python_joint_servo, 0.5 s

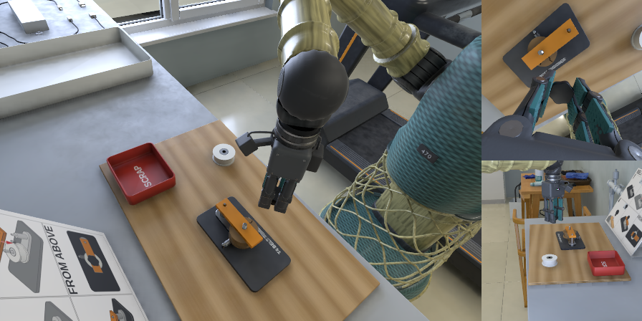R joints 125 22 68 91 -59 -83 -80, 746 20 970, 1 -1 -100, -63 -78 0, 32. Torso joints 425. Camera 980 260 1397, -36 -58 -73, -90 43 10
arm.servo_j([2.180, 0.376, 1.178, 1.593, -1.022, -1.443, -1.396])
arm.gripper.move(0.032)
torso.move(0.425)

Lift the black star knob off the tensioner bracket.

arm.servo_j([2.194, 0.401, 1.095, 1.731, -1.031, -1.319, -1.023])
arm.gripper.move(0.023)
